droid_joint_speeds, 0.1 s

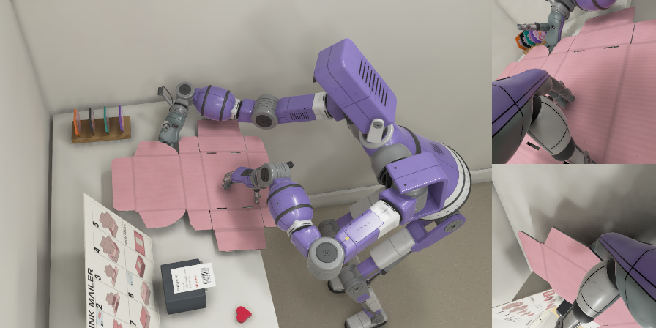R joints 93 26 14 38 75 -89 83, 712 -294 83, 35 88 33, 38 18 -91, 96, tips 15 -12 123, 21 106 124, 4 106 125, -13 107 122. L joints 115 27 -80 113 61 -64 34, 492 -76 27, 7 -5 -100, -58 81 -8, 90, tips 15 5 124, 21 -99 125, 4 -99 126, -12 -100 122. Torso joints 291. Base. Camera 824 1065 1559, -18 -62 -76, -96 27 1

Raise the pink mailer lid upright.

[0.00, 0.00, 0.00, -0.01, 0.00, 0.00, -0.01, 0.00, 0.000, 0.000, 0.000, 0.000, 0.000, 0.000, 0.000, 0.000, 0.000, 0.000, 0.000, 0.000, 0.07, -0.29, 0.01, -0.91, 0.80, 0.06, -1.14, 0.07, 0.000, 0.000, 0.000, 0.000, 0.000, 0.000, 0.000, 0.000, 0.000, 0.000, 0.000, 0.000, 0.001, 0.000, 0.000, 0.00]
